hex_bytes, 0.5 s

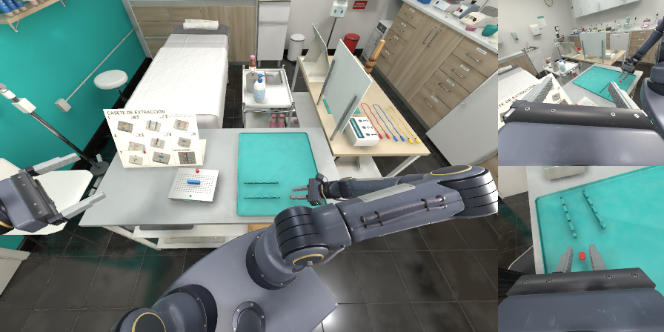R 209 737 358, -77 61 19, 25 0 97, 32. L -380 350 213, 68 16 71, 66 27 -70, 110. Base. Head -32 55. Camera 787, 0 82 57, 100 0 0

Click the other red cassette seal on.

72D8048F7800800800B64800800800800800800000800800800800800
